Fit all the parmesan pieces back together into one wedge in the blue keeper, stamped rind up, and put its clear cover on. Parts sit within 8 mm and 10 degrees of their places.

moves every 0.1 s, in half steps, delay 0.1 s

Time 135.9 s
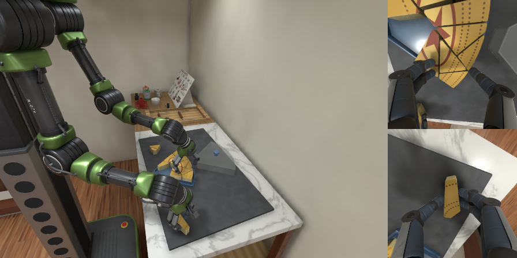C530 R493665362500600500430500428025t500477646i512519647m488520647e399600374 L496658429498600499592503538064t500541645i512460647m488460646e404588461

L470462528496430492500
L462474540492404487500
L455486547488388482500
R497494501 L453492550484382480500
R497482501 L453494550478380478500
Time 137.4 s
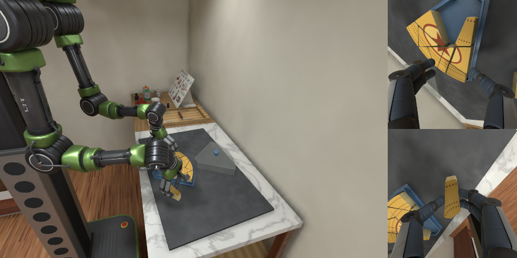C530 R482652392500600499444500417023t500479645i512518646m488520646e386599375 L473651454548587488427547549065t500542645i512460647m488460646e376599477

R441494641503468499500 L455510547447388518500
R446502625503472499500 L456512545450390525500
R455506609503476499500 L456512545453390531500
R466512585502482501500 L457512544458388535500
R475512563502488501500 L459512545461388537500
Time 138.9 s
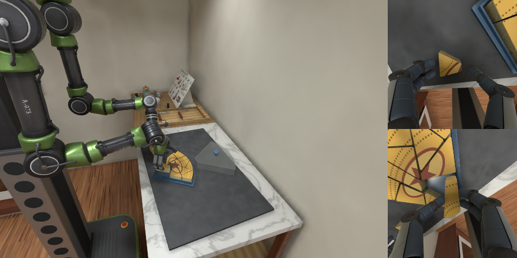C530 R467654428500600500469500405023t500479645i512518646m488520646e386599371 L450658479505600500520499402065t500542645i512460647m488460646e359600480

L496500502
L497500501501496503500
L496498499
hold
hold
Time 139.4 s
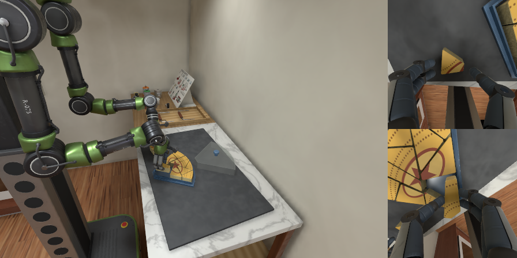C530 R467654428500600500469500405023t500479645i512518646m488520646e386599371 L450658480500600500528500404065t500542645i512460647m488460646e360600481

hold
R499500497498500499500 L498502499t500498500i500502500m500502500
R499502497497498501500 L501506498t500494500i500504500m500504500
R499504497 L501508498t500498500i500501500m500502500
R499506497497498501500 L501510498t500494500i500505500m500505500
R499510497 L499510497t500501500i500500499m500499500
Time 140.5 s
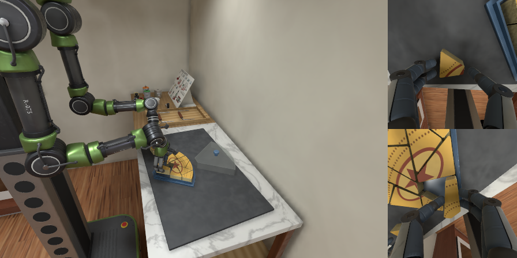C530 R468657428499600498470498405023t500479645i512518646m488520646e386599371 L450662479500600500528500404060t500539645i512462647m488462646e360600481

R497512501 L497512501
R497512501 L497512501
R497512501 L497510501
R498512499
R498512499
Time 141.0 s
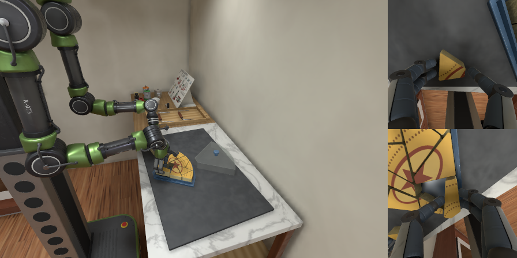C530 R468660428499600498470498405023t500479645i512518646m488520646e387599371 L450664479500600500528500404060t500539645i512462647m488462646e360600481

R498512499
R498512499
R498512499
R498510499
hold
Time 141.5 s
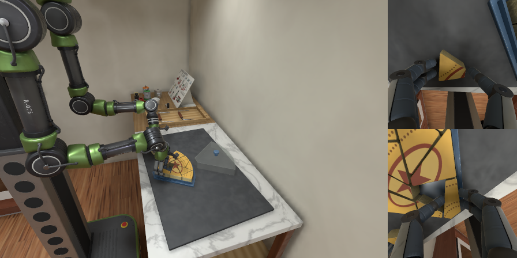C530 R468663428499600498470498405023t500478645i512518646m488520646e387599371 L450664479500600500528500404060t500539645i512462647m488462646e360600481

hold
hold
Rt500504499i500496499m500496499 L499500497500502500500t500495500i500505500m500505500
Rt500501500i500500501m500500501 L499502497
Rt500499500i500502500m500502500 Li500505500m500505500
Rt500497500i500503500m500503500 Lt500495500i500505500m500505500
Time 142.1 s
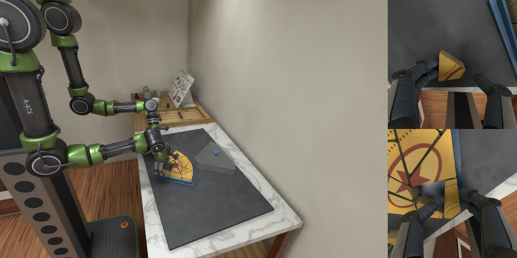C530 R468663428499600498470498405025t500478645i512519647m488520647e387599371 L450665479500600500527500404052t500535645i512465647m488465646e361600481

R497500501t500496500i500504500m500504500 Lt500495500i500505500m500505500
R497498501t500494500i500507500m500506500 Lt500501500i500505500m500500501
R497494501 Lt500498500i500502500m500502500
R501488498t500498501i500505500 Lt500494499i500504499m500505499
R515468488500502500500 Lt500488497i500506498m500508498
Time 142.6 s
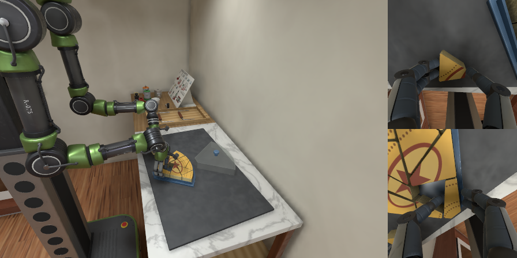C530 R468663428499600498470498405038t500471645i512526647m488526647e387599371 L450665479500600500527500404049t500534645i512468647m488467647e361600481

R535450475500504500500 Lt500489498
R569448454501506498500 Lt500489498i500508499m500508499
R599456433501508498500 L498496499
R620466419501508498500 L498484499499502497500
R628472414500506500500 L499468497501506496500t500491498m500509498
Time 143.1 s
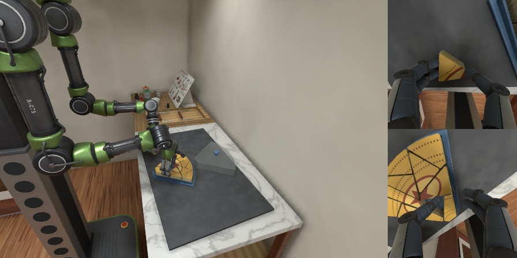C530 R479655420500600499466499406038t500472646i512528647m488527647e391600374 L450665479500600500527500404047t500532645i512468647m488468647e361600481

R628474414500504500500 L501450491500522488500
R620476419 L504438483502542479500
R608478427 L508442474504570472500
R592480436501498498500 L513454466509594468500
R573484450 L516468461514608464500
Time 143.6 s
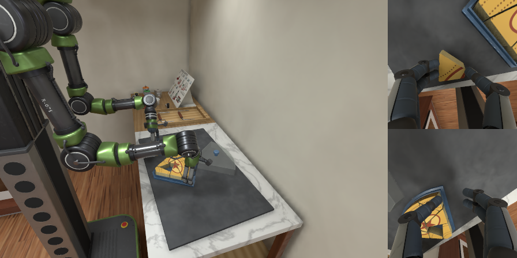C530 R504650404499600500464500407038t500472646i512528647m488527647e411598378 L451655476512599500500500400047t500532645i512468647m488468647e359600480

R553488463 L519480457520614463500
R534492477498498499500 L518488454524614460500
R519494486 L518492454529614459500
L518492454534614460500
R502496497 L518492454540612461500
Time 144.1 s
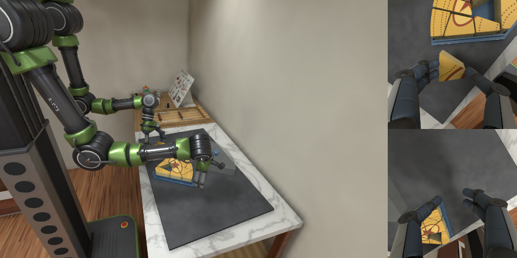C530 R514649397500600500466500406038t500472646i512528647m488527647e421596377 L456651468538593496432525431047t500532645i512468647m488468647e360600481

L520492456545612465500
L521490454549612470500
L524490453553610475500
L525490452555610481500
L525492452558610488500
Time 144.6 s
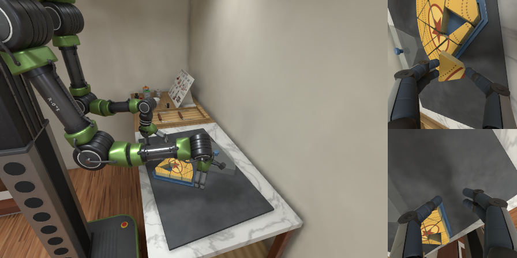C530 R514648397500600500466500406038t500472646i512528647m488527647e422596377 L461650458552585488416553509047t500532645i512468647m488468647e362600481

L524492453560610496500
L524494453560610504500
L524498453558610510500
L525500454557610516500
L525502454553610521500
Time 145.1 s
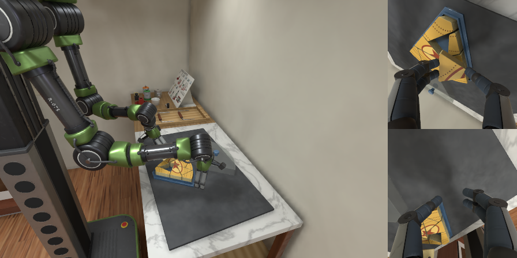C530 R514648397500600500466500406038t500472646i512528647m488527647e422596377 L467649448542590486455534583047t500532645i512468647m488468647e371599477

L524504456547608524500
L523508458541606525500
L521512464533594529500
L517516471528578530500
L512514479521558530500
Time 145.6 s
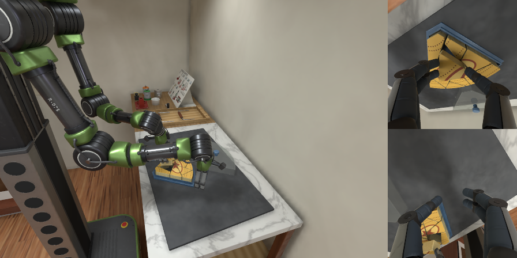C530 R514648397500600500466500406038t500472646i512528647m488527647e422596377 L471651439517598493522503598047t500532645i512468647m488468647e382597470

L507510486514542526500
L505506492510528518500
L503502495504516512500
hold
hold
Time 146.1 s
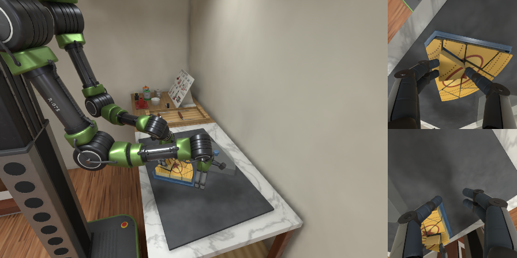C530 R515648397500600500466500406038t500472646i512528647m488527647e422596377 L473653437501600500545500589047t500532645i512468647m488468647e389594465

L497498501500502500500
hold
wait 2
L496500502
L498502503499500502500
L497504505498500503500
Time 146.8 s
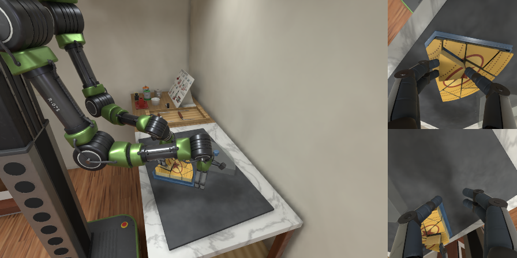C530 R514648397500600500466500406038t500472646i512528647m488527647e422596377 L473654437500600500546500589047t500532645i512468647m488468647e390594465

L498506503
L498508503
L497510501
L497512501
L497512501
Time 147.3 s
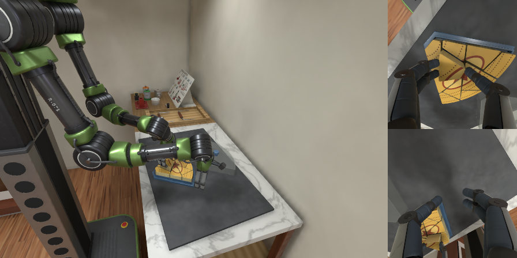C530 R514648397500600500466500406038t500472646i512528647m488527647e422596377 L473655437498600499546501589047t500532645i512468647m488468647e390594465

L497510501
L499510502
L498510503i500509498m500507499
L496512502
L496510502
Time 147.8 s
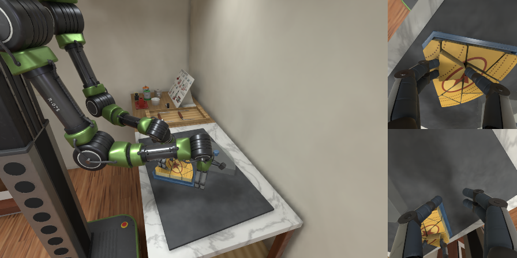C530 R514648397500600500466500406038t500472646i512528647m488527647e422596377 L473658437498600499546501589047t500532645i512468647m488468647e391594465

hold
hold
hold
hold
R502498516t500493500i500506500m500507500 Lt500495499i500504499m500504499
R505498525500502500500 L497500501t500501500i500501500m500501500
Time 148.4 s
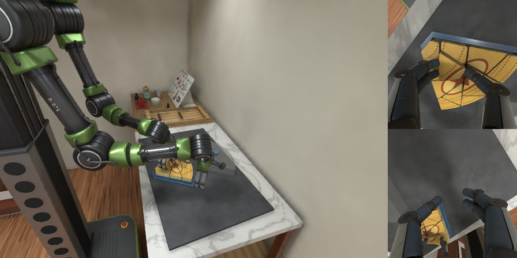C530 R514648397500600500466500406038t500472646i512528647m488527647e422596377 L473659437498600499546501589047t500532645i512468647m488468647e391594465

R505498525 Lt500502500i500499500m500498500
R502498516i500503500 Lt500503500i500497500m500497500
Lt500503500i500496500m500496500
Lt500504500i500494500m500495500
L497492501t500504500i500496500
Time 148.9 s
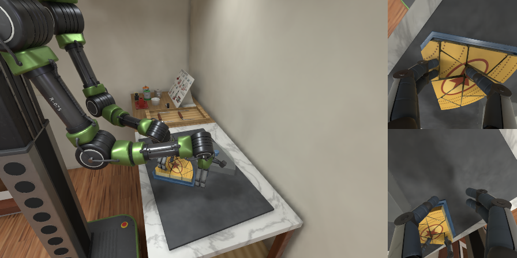C530 R515648400500600500465499406051t500465646i512533647m488534647e423596378 L473659437498600499546501589052t500535645i512466647m488465647e391594465

L495484504
L483468518500512500500m500499500
R498498506 L469454537500526500500
R506498530500504500500 L442456567501548498500
R516496559500506500500 L418464592501566498500
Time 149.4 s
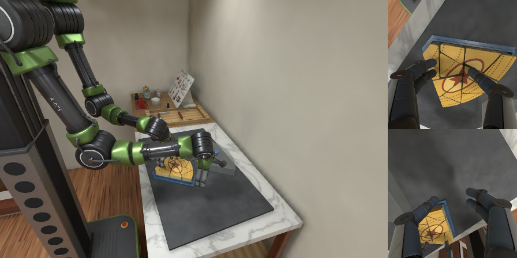C530 R516649400500600500465500406052t500465646i512534647m488534647e423596378 L471655439498600499551502586060t500539645i512462647m488462647e387595467

R528496592501510498500 L404474607501574498500
R536496617501512498500 L403478611501574498500
R541498630501516498500 L412480600501566498500
R543498634500518500500 L424484586501558498500
R545498635500518500500 L440488566501544498500
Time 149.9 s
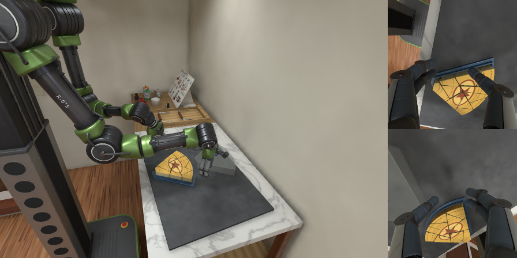C530 R522648418500600500458500409052t500465646i512534647m488534647e430593383 L454650459499600500585501553060t500539645i512462647m488462647e360600482

R543498634501520498500 L455490550501532498500
R541498630501520498500 L470494531501520498500
R540498625501520498500 L481496518500512500500
R536498612501518498500 L489498509
R530500596501516498500
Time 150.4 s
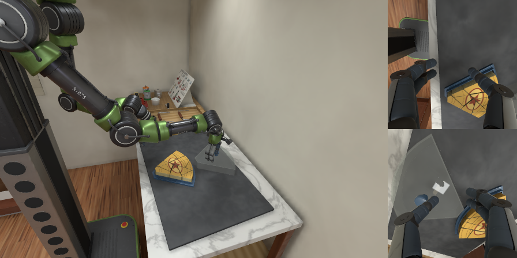C530 R531648445499600500446499416052t500465646i512534647m488534647e443584396 L446648469500600500595500532060t500539645i512462647m488462647e345598485

R523502575501514498500
R516502556501510498500 L498498499
R509500534
R503500521501504498500
hold
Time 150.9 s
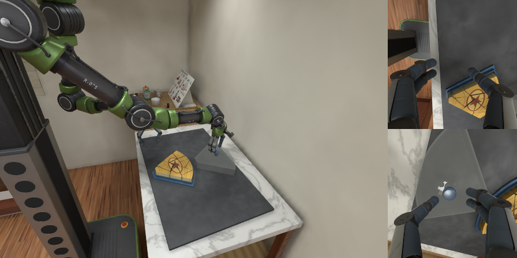C530 R536649461500600500439500421052t500465646i512534647m488534647e451575406 L445648470499600500595500531060t500539645i512462647m488462647e345598486

hold
hold
R498498499
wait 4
R499496497
hold
hold
R497498498
hold
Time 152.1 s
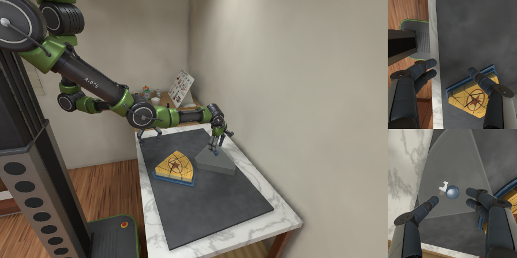C530 R537649462500600500438500422052t500465646i512534647m488534647e452574407 L445648470499600500595500531060t500539645i512462647m488462647e345598486

hold
hold
R498510499t500505500i500495500m500495500
R499520497499500502500
R499528497t500506500i500495500m500495500
R499530497t500506500i500494500m500495500
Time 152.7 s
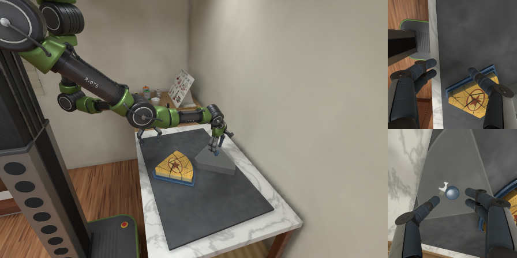C530 R537651462500600500438500422046t500468646i512531647m488531647e452573407 L445648470500600500595500531060t500539645i512462647m488462647e345598486

R498526499t500506500i500494500m500495500
R497520498t500506500i500494500m500495500
Rt500506500i500494500m500495500
Rt500506500i500494500m500495500
Rt500501500i500494500m500495500
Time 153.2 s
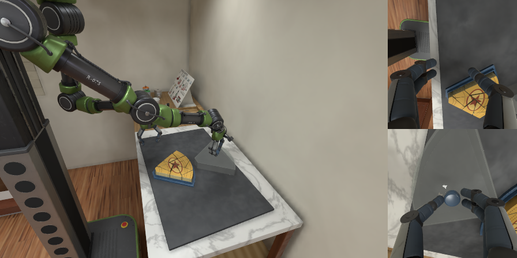C530 R537656462499600500438499422030t500476646i512523647m488524647e455571408 L445648470499600500595500531060t500539645i512462647m488462647e345598486

Ri500494500m500495500
Ri500499499m500495500
Rm500495500
Rt500502499i500498499m500499500
Rt500511497i500492498m500495498
Rt500517494i500487496m500490496
Rt500515495i500489497
Rt500515494i500488496m500489496
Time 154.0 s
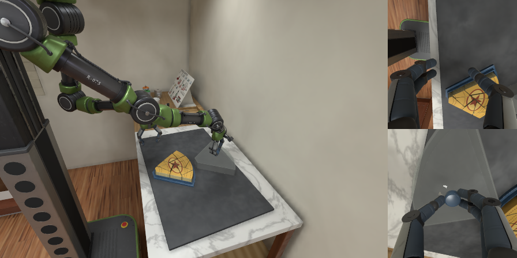C530 R537656462499600500438499422021t500479645i512517646m488518646e455570409 L445648470499600500595500531060t500539645i512462647m488462647e345598485

R497496498i500487496
R497482498t500515494m500488496
R494464498t500516494
R483438493i500486495
R462424485m500487495
R423430468t500517493i500484494m500486494
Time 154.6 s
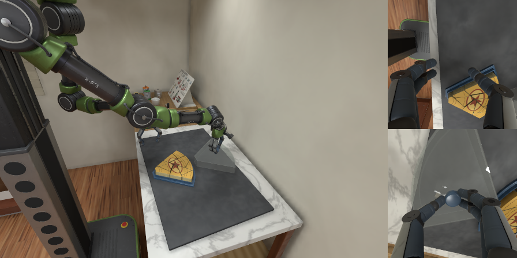C530 R536650461500600500438500422021t500480645i512518647m488518647e452574407 L445648470499600500595500531060t500539645i512462647m488462647e345598486

R385446453t500519492i500483493m500484494
R357468441t500520492i500482493
R345482437m500484494
R345492437
R353498439
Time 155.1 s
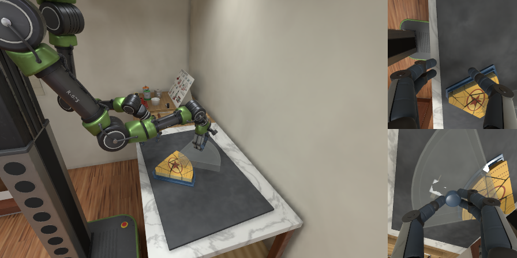C530 R512642452500600500438500422020t500480645i512517646m488518646e429591395 L445648470499600500595500531060t500539645i512462647m488462647e345598486

R369500448
R387504454
R410506465
R432508472
R456506483500498500500
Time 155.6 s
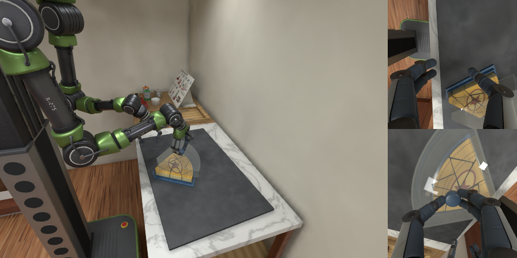C530 R488642442500600500438500422020t500480645i512517646m488518646e406599383 L445648470499600500595500531060t500539645i512462647m488462647e345598485

R473504490
hold
hold
R496498499
hold
hold
